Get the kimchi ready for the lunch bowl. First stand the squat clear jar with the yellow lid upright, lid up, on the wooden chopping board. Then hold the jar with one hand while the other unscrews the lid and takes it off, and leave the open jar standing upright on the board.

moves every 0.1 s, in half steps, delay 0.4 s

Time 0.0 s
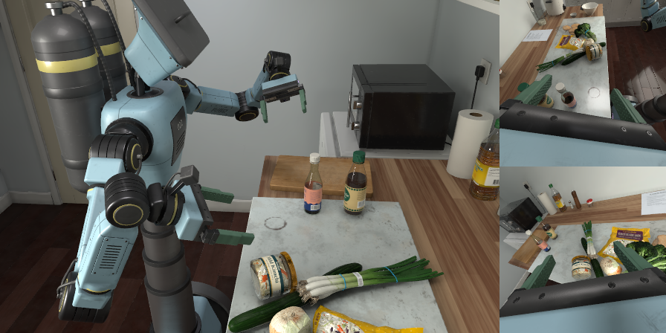C528 R492614411583543535533513406110e411655404 L522614541504553416405529513110e490636632

hold
R500496500 L500496500
R500484500e500484500 L500484500e500484500
R500468500e500468500 L500468500e500466500
R500454500e502454498 L500454500e502456500
R500450500e501452494 L500450500e504454498
R500454500e500456496 L500454500e502458498
R500460500e500460500 L500460500e500460500
R500462500e500462502 L500462500e498460500
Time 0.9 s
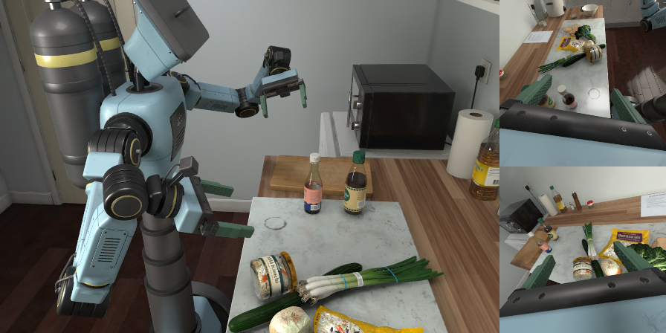C528 R492608411583543535533513406110e412649404 L522607541504553416405529513110e491630632

R500460500e500460502 L500460500e500460500
R500460500e500460500 L500460500e500460500
R500462500e500462502 L500462500e498462500
R500472500e497470508 L500474500e494468503
L500488500
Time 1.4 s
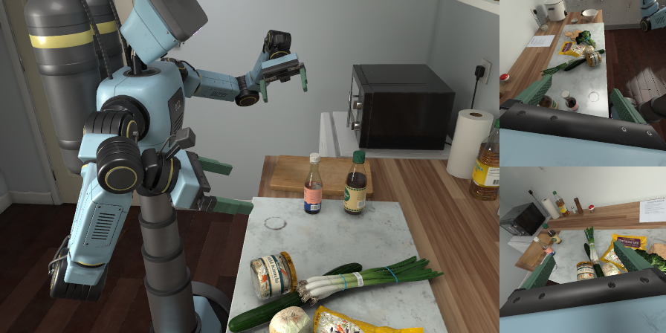C528 R492596411583543535533513406110e412637403 L522595541504553416405529513110e491619632

hold
hold
hold
hold
R510512519505500506500
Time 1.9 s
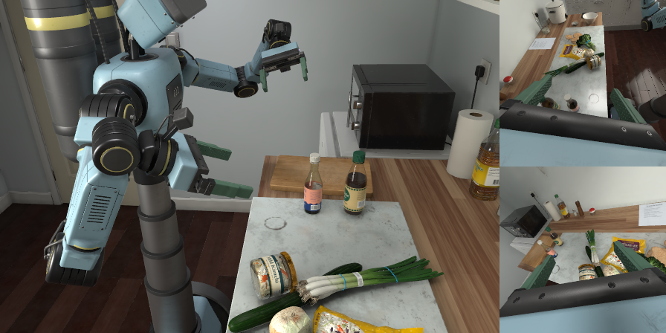C528 R492591411583543535533513406110e411631404 L522590541504553416405528513110e490612632

R521526536509500511500
R526530542514500519500 L500500500
R524528538518498524500
R519524532521498528500
R517520529521496528500
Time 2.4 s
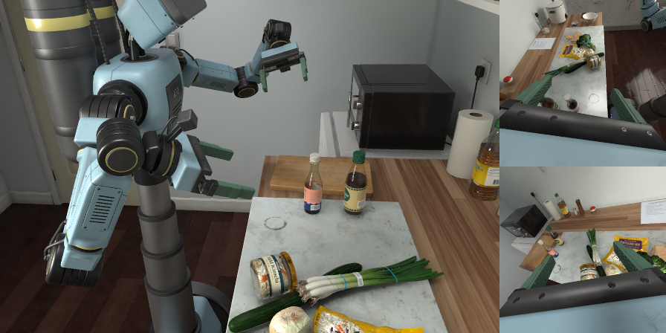C528 R494593415581545537532517407110e411631404 L522589541504553416405529513110e490612632

R516518527521496528500
R516518525521494530500
R516516525521492530500
R518516526521492528500
R518516526519490528500
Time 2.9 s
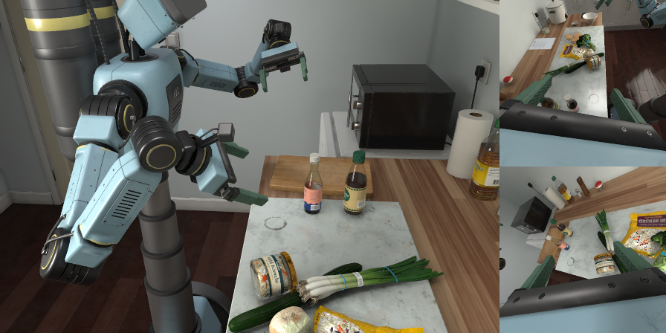C528 R500600424567557548527542413110e413624399 L522589541504553416405529513110e490612632

R518516526519488528500
R520516526519488528500e533462487
R524518526517488529500e543470492
R526520526515486529500
R529522528515482529500
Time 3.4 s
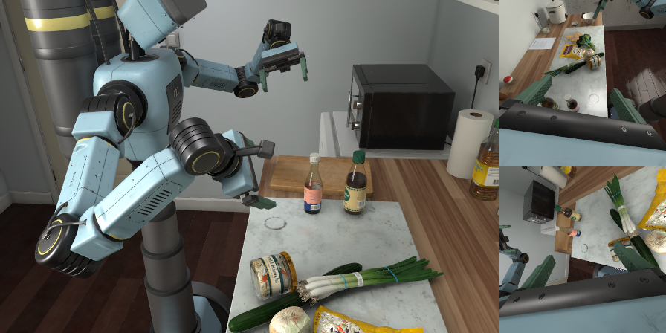C528 R505604431545562565519564426110e419612394 L522589541504553416405529513110e490612632

R535524529510480527500
R541528532504478526500
R547532534496474522500
R549534534490474519500e598486539
R547536530479476512500e581466531
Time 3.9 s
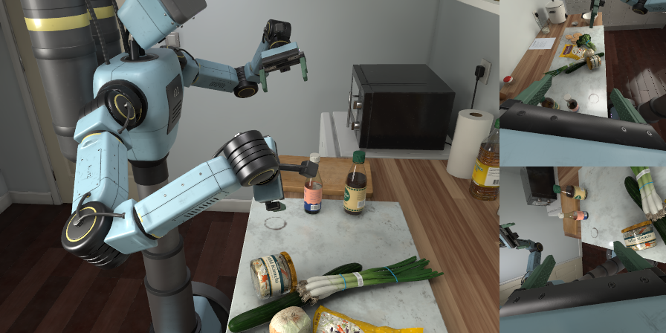C528 R512610439517560578510578438110e436610395 L522589541504553416405529513110e490612632

R544538522472478507500e565460526
R538538519468482503500e556464525
R533538513466486501500e542468522
R527538512466490499500e534472519
R521538508466492497500e525474514
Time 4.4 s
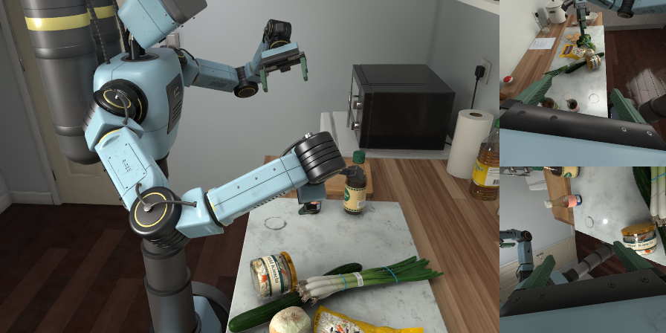C528 R525620447489571570514571431110e460605405 L522589541504553416405529513110e490612632

R511538507463492495500e517478509
R504538504463492495500e513484507
R498536502466496497500
R492534501464496497500
R486530497463498495500e502492500
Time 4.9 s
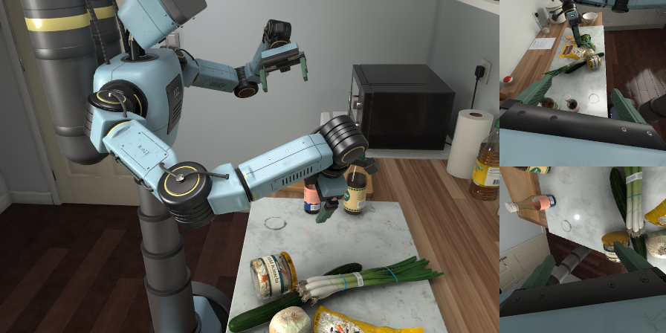C528 R531630450483589541523544413110e470598410 L522589541504553416405529513110e490612632

R484528495463498495500e500482496
R481526494463500495500e504482500
R480524496464500497500e504486502
R477522494466502497500e506484503
R475524492466502497500e506482503
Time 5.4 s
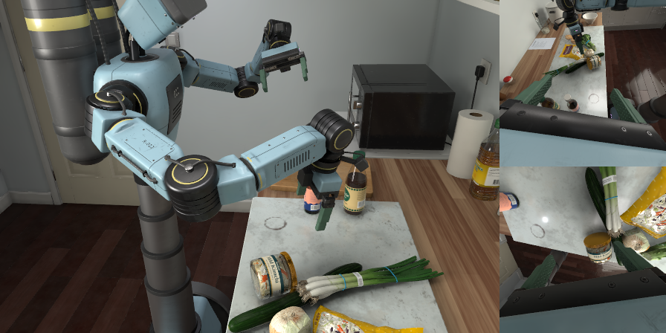C528 R529639450486599508527512404110e471595410 L522589541504553416405529513110e490612632

R469526493465502495500e506482503
R463530493468504497500e506482503
R453538492476504498500e498490496
R449546493484502499500e487506487
R455548490
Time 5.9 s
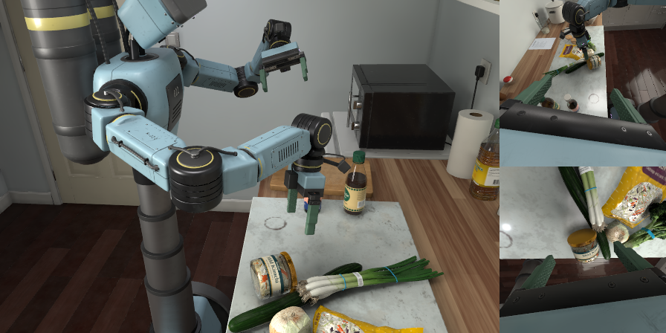C528 R522646448490596475526478406110e473590411 L522589541504553416405529513110e490612632

R467542491
R483526493
hold
hold
hold
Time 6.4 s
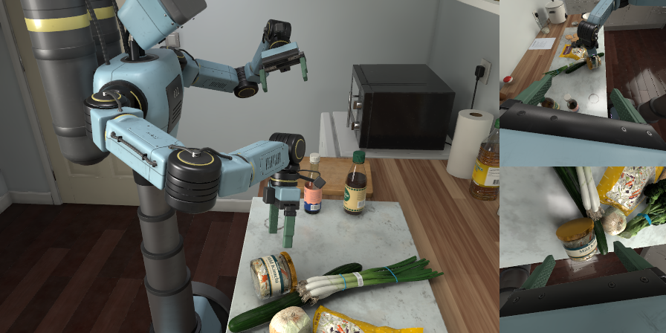C528 R511657446490592462524466409110e470592409 L522589541504553416405529513110e490612632

R494518499500496500500
R488538497500494500500
R485552489500494500500
R490558483500494500500
R492558479
R494556478
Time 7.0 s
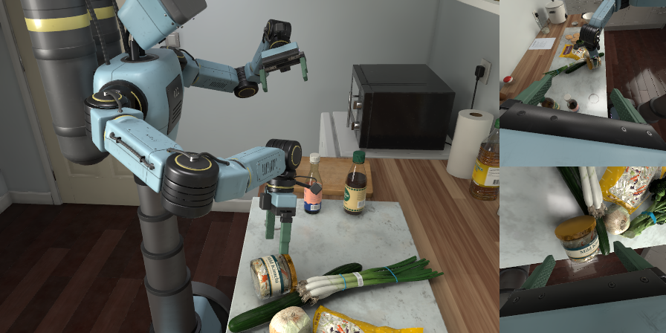C528 R509661445491592462526466410110e469594408 L522589541504553416405529513110e490612632

R496548480
R497538484
R497528488
R499520492
R500510496
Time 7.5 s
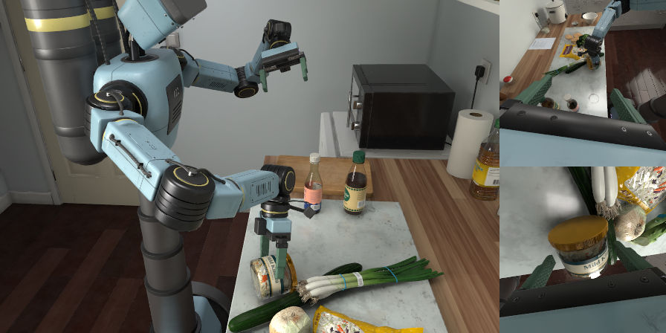C528 R507676440492592462529466411110e466600407 L522589541504553416405529513110e490612632

hold
hold
R500500500500500500460
R500500500500500500460
R500500500500500500460
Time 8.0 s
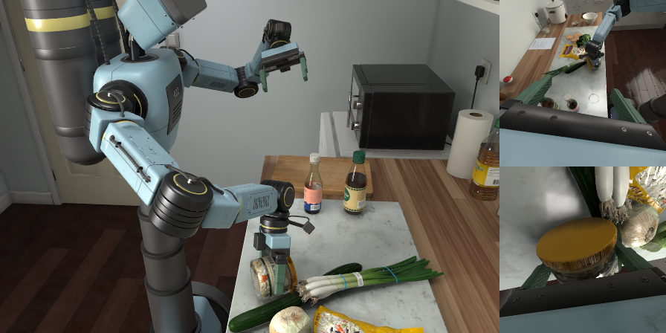C528 R506682438492592462529466411110e465602407 L522589541504553416405529513110e490612632

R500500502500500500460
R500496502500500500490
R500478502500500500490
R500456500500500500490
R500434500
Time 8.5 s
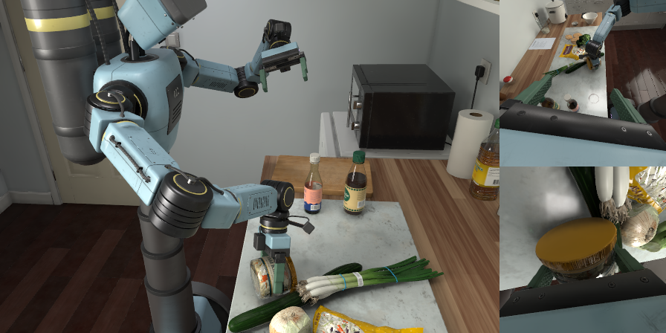C528 R506682438492592462529465411094e465602407 L522589541504553416405529513110e490612632

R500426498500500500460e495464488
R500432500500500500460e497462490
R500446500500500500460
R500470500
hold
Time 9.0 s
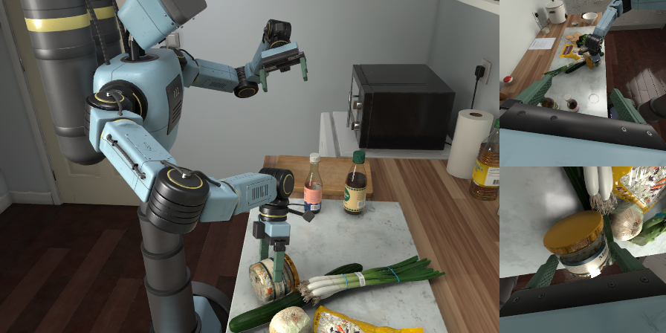C528 R506669438492592462529466411097e464596405 L522589541504553416405529513110e490612632

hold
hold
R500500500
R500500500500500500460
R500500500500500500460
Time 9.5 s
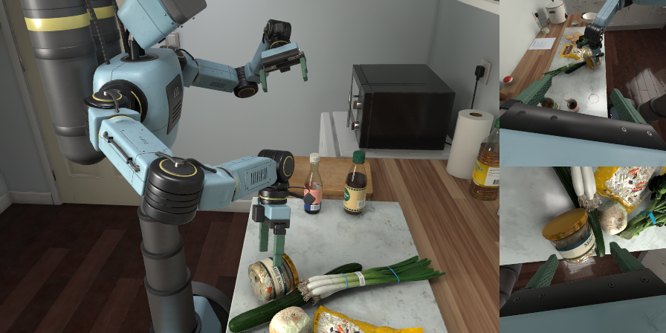C528 R506662438492592462529466411097e463592403 L522589541504553416405529513110e490612632

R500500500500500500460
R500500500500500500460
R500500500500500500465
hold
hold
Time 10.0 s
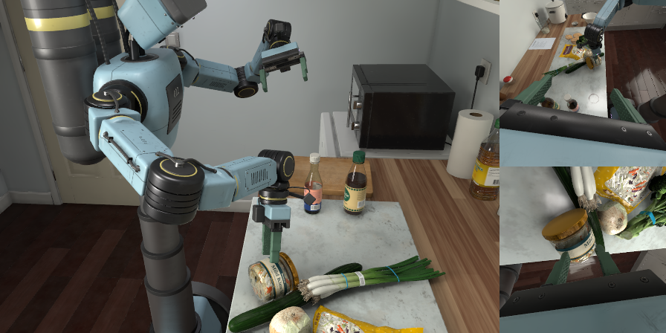C528 R506662438492592462529466411035e463593403 L522589541504553416405529513110e490612632

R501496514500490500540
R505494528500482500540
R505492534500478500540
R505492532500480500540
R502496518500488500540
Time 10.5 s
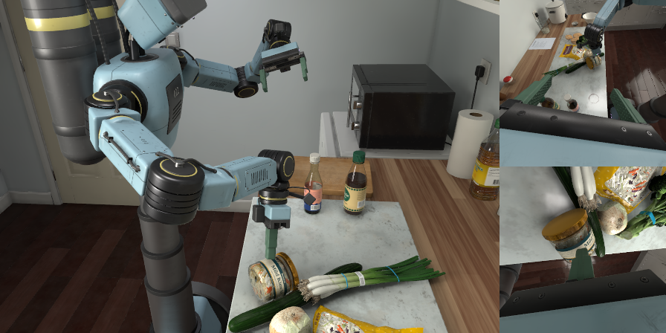C528 R506662439493592462531466411003e464592404 L522589541504553416405529513110e490612632

R501500506500496500540
R500500500500498500540
R500500500500500500535
hold
hold
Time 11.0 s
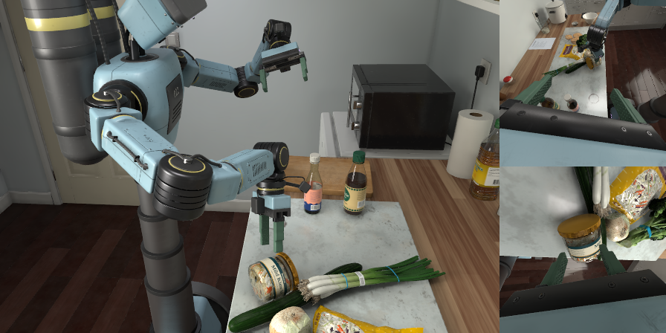C528 R507660445499592461543466416075e467592406 L522589541504553416405529513110e490612632

R499518494
R499536488500498500500
R500546482
R500550480500498500500
R500552478
